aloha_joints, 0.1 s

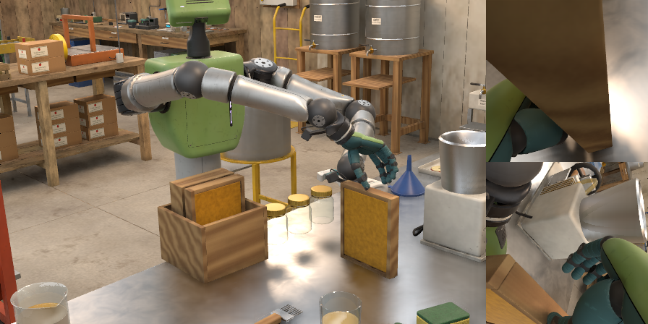R joints 107 -1 -124 55 -35 32 109, 700 119 1074, 48 2 -88, -5 100 0, 51, tips 15 18 124, 21 84 126, 4 84 126, -13 84 121, -27 87 109. L joints 68 36 -87 85 48 -53 79, 642 123 869, -4 -32 -95, -97 -19 11, 0, tips 33 -78 94, 33 -112 120, 5 -40 64, -10 -38 59, -22 -37 55. Camera 1857 -992 1626, -81 51 -30, 54 84 -4
[1.187, 0.625, -1.516, 1.480, 0.833, -0.916, 1.380, 0.00, 0.033, -0.078, 0.094, 0.033, -0.112, 0.120, 0.005, -0.040, 0.064, -0.010, -0.038, 0.059, -0.022, -0.037, 0.055, 1.864, -0.012, -2.164, 0.952, -0.604, 0.554, 1.905, 0.54, 0.015, 0.018, 0.124, 0.021, 0.084, 0.126, 0.004, 0.084, 0.126, -0.013, 0.084, 0.121, -0.027, 0.087, 0.109]

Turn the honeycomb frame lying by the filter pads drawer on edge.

[1.187, 0.632, -1.515, 1.483, 0.839, -0.912, 1.371, 0.00, 0.033, -0.078, 0.094, 0.033, -0.110, 0.121, 0.005, -0.040, 0.065, -0.010, -0.037, 0.059, -0.022, -0.037, 0.055, 1.854, -0.013, -2.152, 0.943, -0.601, 0.562, 1.886, 0.60, 0.022, 0.011, 0.125, 0.021, 0.084, 0.126, 0.004, 0.084, 0.126, -0.013, 0.085, 0.121, -0.027, 0.087, 0.109]
